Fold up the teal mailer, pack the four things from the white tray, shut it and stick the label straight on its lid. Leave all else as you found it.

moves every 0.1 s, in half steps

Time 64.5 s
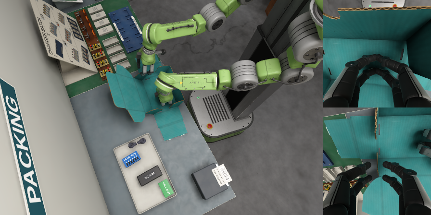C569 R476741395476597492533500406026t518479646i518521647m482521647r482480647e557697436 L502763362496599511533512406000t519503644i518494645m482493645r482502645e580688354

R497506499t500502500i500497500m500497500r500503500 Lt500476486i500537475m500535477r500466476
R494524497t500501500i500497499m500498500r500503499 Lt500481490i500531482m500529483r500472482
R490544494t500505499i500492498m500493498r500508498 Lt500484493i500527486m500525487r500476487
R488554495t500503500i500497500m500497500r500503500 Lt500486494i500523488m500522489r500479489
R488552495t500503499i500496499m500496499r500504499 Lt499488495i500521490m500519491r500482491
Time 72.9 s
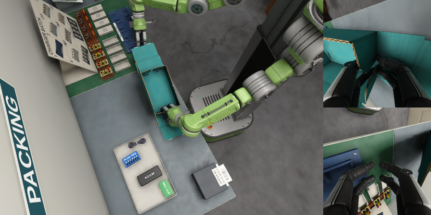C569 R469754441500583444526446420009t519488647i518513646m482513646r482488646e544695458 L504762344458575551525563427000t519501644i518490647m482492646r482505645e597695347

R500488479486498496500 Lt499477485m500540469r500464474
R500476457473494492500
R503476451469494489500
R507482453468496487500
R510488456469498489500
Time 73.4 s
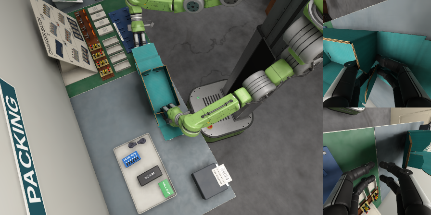C569 R470749429509566426523426437009t519488647i518513646m482513646r482488646e539692459 L504762344458575551525563427000t519501644i518490647m482492646r482505645e597695347

R512494459472500490500t500497500i500503500m500503500r500497500 L501504506495498503500
R515500465480500492500t500491500i500509500m500508500r500491500 L500502513468496492500
R514502470488500495500t500491500i500511500m500509500r500491500 L497500520440496480500
R514502472494500497500i500511500 L496500522426496476500
R513500473495500498500i500508500 L498502522424494477500
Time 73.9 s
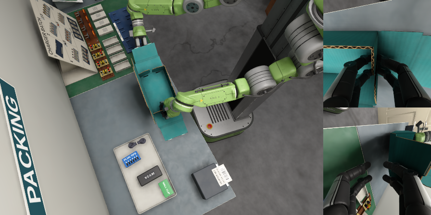C569 R473749420513555417519417448029t519478647i518523646m482521646r482479646e538693458 L503761347471595513532523408000t519503645i518491645m482494646r482506646e597692351

R512496471496500500500m500501500 L499506519428494480500
R513494468497500499500 L499510514436496482500t499474484i500539473m500537471r500462472
R513492468497500499500i500502500 L501512511447498485500t499473483i500537476
R512490471i500501501 L502514508455500488500
R508492482 L503516505457500487500i500535478m500536473r500460470
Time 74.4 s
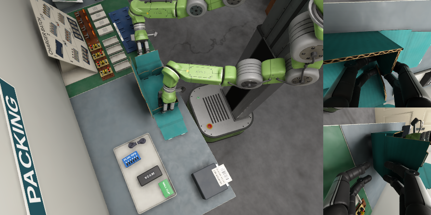C569 R476747413513553416519415450031t519478647i518524646m482522647r482478646e541694455 L502762349487593465533471410000t519505646i518494644m482495645r482508647e587690357

R506496490i500500501 L502516504461500487500t499471481
R507494483505500502500 L504516500474500494500
R512490471511500503500 L505514497i500534479
R516486462512500505500i500499500 Li500536476r500460470
R515486460514500504500
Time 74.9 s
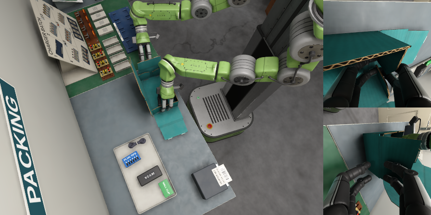C569 R479745407511559420521420444029t519478647i518523647m482522647r482478646e546695452 L502762349491588453532458415000t519506647i518494644m482495645r482508647e581690361

R514488463517500507500
R513490466518500508500t500497500i500503500m500503500r500497500 L506514494495500498500
R515492465523500508500i500504500 L505516493499496489500
R513496466528500510500 L502518492504490478500
R513502468531500511500t500496500i500512502m500504500r500496500 L502518490507486471500
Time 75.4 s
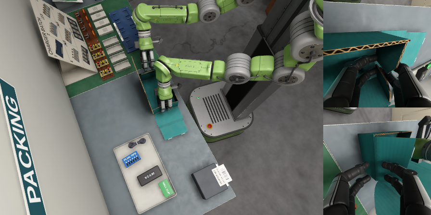C569 R481743399506576435527436428027t519475647i518518644m482525647r482475646e554696447 L502762349503590456531457415000t518506647i518495644m482495645r482508647e575688362

R512506471532500513500i500515503 L502516490507486471500
R511510474533500512500i500517504r500497500 L502514492504490482500
R508512477534502513500t500498500i500516503m500502500r500498500 L503512494502496492500m500534476
R505516479531504524500i500512502m500502500r500498500 L505510493509498500500
R501522481527508533500t500501500i500501500m500499500r500501500 L504510491519500506500
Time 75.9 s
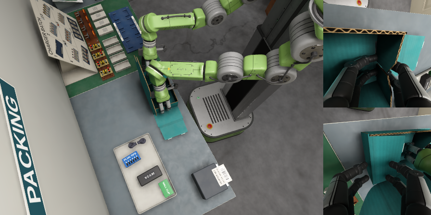C569 R483747394491591460533464413050t519471647i518537648m482528647r482472646e560697442 L502763348513592464533462414000t518506647i518495644m482496644r482508647e567684361

R500524482522510541500t500505499i500491499m500494499r500506499 L506510490523500508500
R499524485518508542500t500512496i500478495m500483495r500517495 L505510493524500507500
R495528491515508544500t500518494i500470491m500475491r500525491 L505508493526500506500
R494530492509506547500t500512496i500481495m500486495r500515495 L503510494524500507500t501470480i500537474m500533477
R495530491507504546500t500509498i500491498m500495499r500511497 L504510495516500505500
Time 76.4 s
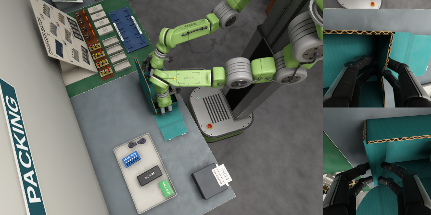C569 R480752392452584474535491407018t519482643i518515642m482509640r482484643e575703445 L502763348505599484535483408000t518506646i518494644m482496644r482508646e574685356

R495530491503502544500t500502500i500501501m500502502r500503500
R489530492500502538500t500500501i500503501m500501500r500501500
R486526494499500532500t500499502i500500502m500503503r500500502
R490516498499500519500t500510497i500481494m500487496r500517495
R493510504499500507500t500522490i500465483m500473486r500532484
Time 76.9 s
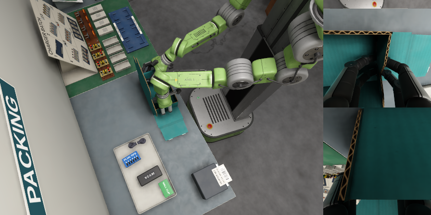C569 R477756391431568475535501406020t519483645i518519645m482510643r482483645e583707450 L502763348505599485535485408000t518506646i518494644m482496644r482507646e575686355

R495506507t500524488i500460478m500468481r500536479
R496506509m500470481r500536479
R496506509i500467481 L505510497509502500500
R498504508i500477487m500473483r500531482 L504510495516502505500
Rt500517491r500530482 L504508495519500506500t501471482i500538472r500461472
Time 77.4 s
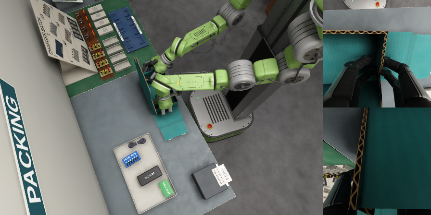C569 R477757392431568475535501406003t519488643i518507641m482507641r482488643e584707450 L502763347502600493535492407000t518505646i518493645m482495644r482507646e576686354

L504508495519500506500
L504508498513500502500
hold
hold
Lt500472482i500539470m500535475r500462472
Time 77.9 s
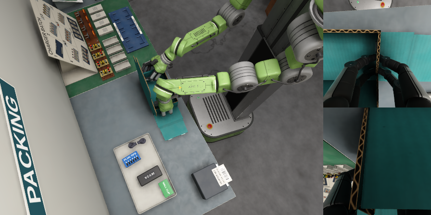C569 R477757393431568475535502406003t519488643i518507641m482507641r482488643e584707450 L502762347500600499535499406000t518505646i518493645m482495645r482507646e578686352

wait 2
L504508500t500485493i500523488m500519490r500479489
Lt501500500i500501500m500501500r500499500
L504506500t500501500i500499500m500499500r500501500
L504502500t500502500m500499500r500501500
L509470500501500502500t500502500i500500499m500499499r500502500
L512434496503500505500t500503500i500499499m500499499r500503500
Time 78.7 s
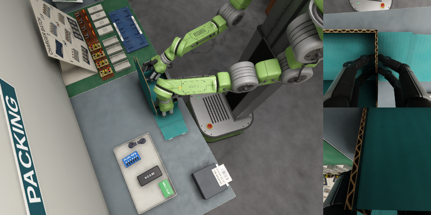C569 R476757393431568475535502406003t519488643i518507641m482507641r482488643e584707450 L503760347500600500535500406002t518508646i518490646m482492646r482509647e579686352

L508414485508498514500t500510500i500491500m500491500r500509500
L506414469514496522500t500511500i500489501m500489501r500509500
L510430447522496524500t500508500i500492501
L515450426527498524500i500497501m500496501
L523470408529498521500
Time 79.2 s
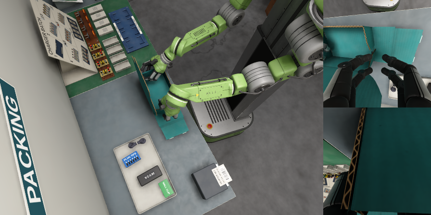C569 R476757393431568475535502406003t519488643i518507641m482507641r482488643e584707450 L505741336481597515535521409022t518519646i518481646m482481646r482519646e591682349

Rt499517492m500472482r500531481 L530486400529498516500t500498500i500502500m500502500r500497500
L536496397525500514500t500496500i500505500m500505500r500495500
R500504504497500499500 L537502396522500511500t500496500
R498504508485500492500 L538506398516498509500t500496500i500505500m500504500r500496500
R497504511470500486500 L537510408514498509500t500494498i500509497m500509497r500490497
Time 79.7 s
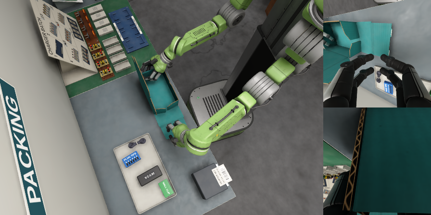C569 R476757393432568472536497407003t518487643i518506641m482507641r482488643e585707450 L513739309469588537532546417013t518514646i518485647m482486646r482514647e591682337

R496504514466500487500 L524530447511498508500t500499500i500502500m500501500r500499500
R498504513468498487500 L505546488509498504500t500494498i500509497m500509497r500491497
R498504508476498490500 L499542507505500502500t500502501i500497501m500497501r500504501
R500502504486500494500 L499524507503500501500t500502501i500497501m500497501
L500510504m500495502r500505502
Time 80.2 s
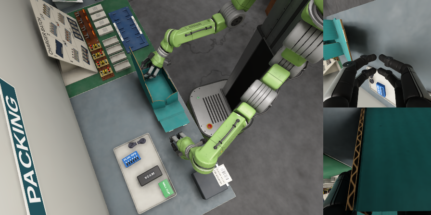C569 R476757395439565456535472410003t518487643i518506641m482507641r482488643e586707450 L516748303465583544530554422007t518512646i518489646m482489645r482511646e589685331

R501502502
R501502502497500499500
hold
Ri500479487 L501500502
L503500505501500502500
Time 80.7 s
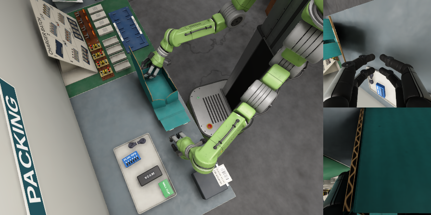C569 R476757395439565455535471411003t518487643i518506641m482507641r482488643e586707450 L516749303465583544531554422010t518513646i518487646m482487646r482513647e589685332

L505502522514498509500
L507504542527494513500
L506504549532494513500
L499502546532496513500
L492500540529498512500
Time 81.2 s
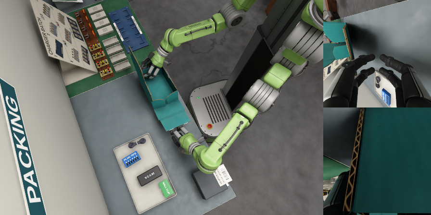C569 R476757395439565455535471411003t518487643i518506641m482507641r482488643e586707450 L516749313456568559527572437010t518513646i518487646m482487646r482513647e592687333

R502502499501500502500 L488500536524500512500t500503500i500497500m500497500r500503500
R504502495512498505500 L487502534518500508500t500509500i500490500m500491500r500509500
R507502492525498509500 L487502532510500506500i500488500
R510502490532496513500 L488502533506500503500i500489500
R510504490532496513500t500517491r500532479 L489500531i500493500
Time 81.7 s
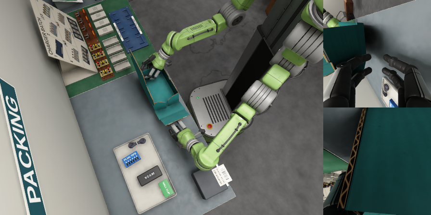C569 R476757394436568464538487408003t518488643i518507641m482506641r482487644e585707451 L512749322452555568522583448029t518522646i518477646m482479646r482521647e591689333

R511508492532496513500 L489496531504500503500
R510514493530496514500 L487492532504500503500
R509514495521498509500m500475483r500535477 L486490530504500503500i500498501
L486490530
L487490532496498497500i500499501
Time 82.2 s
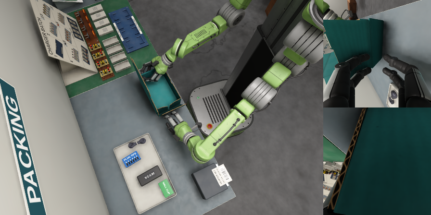C569 R477757392430567476539509408003t518488643i518507641m482505641r482486644e584707450 L509748330451552570521585451031t518522646i518475646m482478647r482522647e592689337

L487486534491500496500i500500501
L486484537488500495500i500500501
L486486537487500493500
L485488535485500492500i500500501
Ri500479489r500534478 L485488535480500492500t500503500i500497500m500497500r500503500
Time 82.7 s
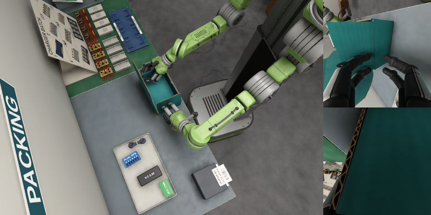C569 R477757392430567476539509408003t518488643i518507641m482505641r482487643e584707450 L505745339454563563525577442029t518522646i518477647m482478647r482522647e595688343

L487492534476500490500i500495500
L487496534476500488500
R503510505 L487502532470500486500t500504500i500485503m500495500r500504500
L488506529467500486500i500482504m500496500
L491510525466500484500i500481503
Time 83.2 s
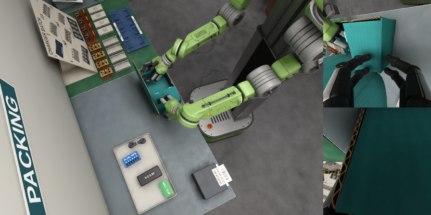C569 R477757392430567477539509408003t518488643i518507641m482505641r482487643e584707450 L502744346462581545532557424036t518527646i518475646m482473647r482527647e596685348

L490512519466498487500t500502500i500485502m500498500r500502500
R503510505499500498500 L490516515461494496500m500498500r500502500
R503510505496500497500 L489520513457492505500t500499500i500499500m500501500r500499500
L490522512456490512500i500505499
R504510507496500497500 L490524507457490516500t500499500i500507499m500501500
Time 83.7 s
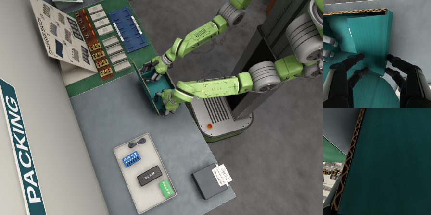C569 R477757392430567475539507408003t518488643i518507641m482506641r482487643e584707451 L499749349462592510538526411050t518529647i518463647m482472647r482528647e599687353

R504510507495500496500 L491526505459492522500t500491498i500512498m500512497r500487497
L492528502461494525500t500493498i500505499m500508498r500490497
R503510505498500496500 L493528499463496529500m500507498
L490528498466498530500t500495499i500503500m500503499r500491498
L488526495471500527500t500495499i500505499m500503499r500491498
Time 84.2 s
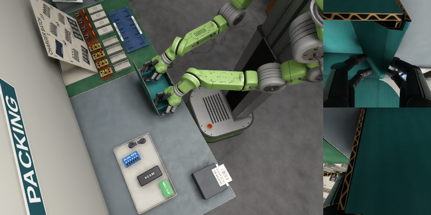C569 R477757392431567473540504408003t518488643i518507641m482506641r482488643e585707451 L497755347442578477540503408040t518524645i518468646m482481644r482524645e608693354

L487520493476500524500t500495499i500507499m500504499r500490498
L492514493488500516500t500495499i500507499m500504499r500489497
L496508493497500506500t500491498i500510498m500508498r500485496
L498506492t500490498i500510499m500509498r500483496
L499504494t500490498i500512498m500510498r500483495
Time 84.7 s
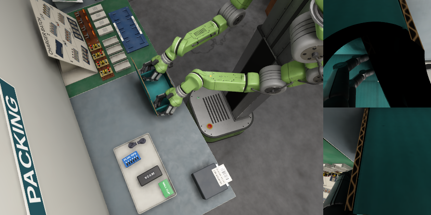C569 R478757392431568473539504408003t518488643i518507641m482506641r482488643e585707451 L495757346433568470540498408027t518518644i518475645m482487642r482518645e611696354

L499504494t500491498i500511498m500509498r500483495
R502508504499498498500 L501504493t500491497i500511497m500511496r500483494
R502508504496498497500 Li500512496m500513495r500483493
Lt500491496i500514495m500515494r500482493
R502506504499500498500 Lt500491496i500516495m500516493r500481492
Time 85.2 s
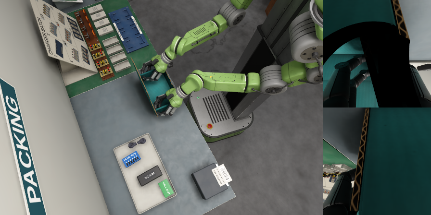C569 R477757392432568472540502408003t518488643i518507641m482507641r482488643e585707451 L496757345433568470539499408022t518515644i518477645m482488643r482515645e612696354

Lt500490496i500516495m500517493r500480492
Lt500489495i500516494m500518492r500479490
Li500517494m500519491r500478490
Lt500488494i500518493m500520490r500477489
Lt500487494i500519493m500521489r500476488
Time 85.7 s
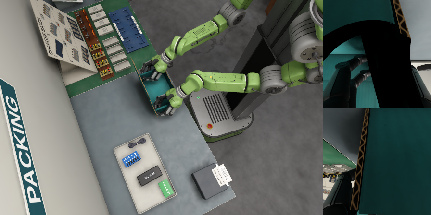C569 R477757392432568472540502408003t518488643i518507641m482507641r482488643e585707451 L496757345433568470540499408020t518514644i518479645m482488643r482515645e612696354

Lt500486494i500520493m500522489r500475488
Lt500486493i500520492m500523488r500474487
Ri499479488m499472482r499533477 Lt500485493i500519492m500523488r500473486
Li500516493m500523488r500473486
Lt500486493i500510496m500523487r500473485
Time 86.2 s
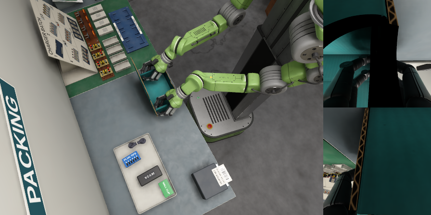C569 R477757392432568472540502408003t518488643i518507641m482506641r482488643e585707451 L496757344433568470540498408004t518511643i518490641m482492641r482511643e612696354

R501508502t500513493i499482491m499476486r499530481 L501504502500500500500t500486493m500522488
R498510501499500503500t500507497i499490497m499484492r499522488 L504512500497498506500t500492496i500499501m500515493r500482491
R496514500497500506500t500502499i499497500m499490496r499516492 L507520501495498512500t500496498i500493503m500510496r500488494
R493518499495500507500t500499501i499501502m499494498r499512494 L508524502497500511500t500499500i500489504m500506498r500492497
R490520498497498506500t500497501i499504502m499496499r499509496 L508526502498500508500t500503501i500496501m500504499r500495498
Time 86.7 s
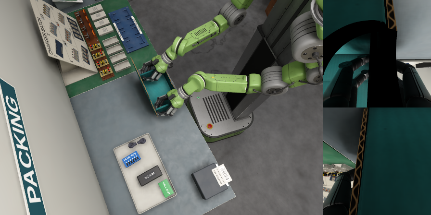C569 R477757392429564471540502408006t518487644i518509643m482508642r482488643e586707451 L496757344428562467540498408011t518511643i518485644m482491642r482512644e613698354

R492522498497498506500t500496502i499504502m499498500r499506498 L510530502497500506500i500497500m500500501r500496499
R496522500497500506500t500498500i500502499m500500501r500501501 L509534500496500509500t500502501i500498500m500498501r500497499
R496526502496500509500t500499500i500502499m500501501r500500501 Lt500501501i500496501m500497501r500497499
R496530502496500509500t500499500i500502500m500502501r500500501 Lt500501501i500496501m500496501r500497499
R497530504496500509500t500502500i500499500m500499500r500503500 L509532495493496508500t500501500i500496501r500497499
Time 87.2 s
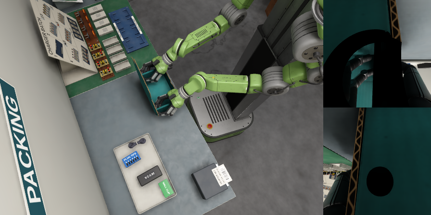C569 R477758392427560469540502408013t518484644i518512643m482509643r482485644e586708451 L496758345427561469539499408021t518516645i518480645m482489643r482516645e613698354

R497530504i500499500 Li500498500r500498499
Ri500499501m500499501r500504500 Li500501500m500500501r500499500
Rt500501500i500500501r500503500 L508530494m500501500r500499500
Rt500501500i500501500m500501500r500501500 Lt500501500i500501500m500499500r500501500
R497528506t500499500r500500499 Lt500502500i500498500m500498500r500501500
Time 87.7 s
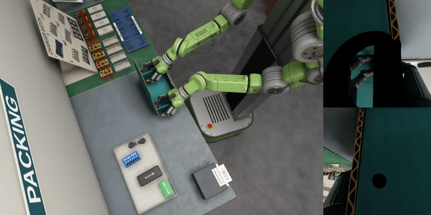C569 R477758392427561468541501409012t518484645i518512644m482509644r482484645e586708451 L496758345427561469538498408023t518517645i518479645m482489643r482518645e614698354

Ri500502499m500502499r500499499 Lt500503500m500497500r500502500
Rt500498500i500503500m500503500r500498500 Lt500502500i500499500
Rt500497500i500503500m500504500r500498500 Li500502500m500497500
R495526507t500497500i500503500r500497500 L508526494i500503499
L508502494499494503500
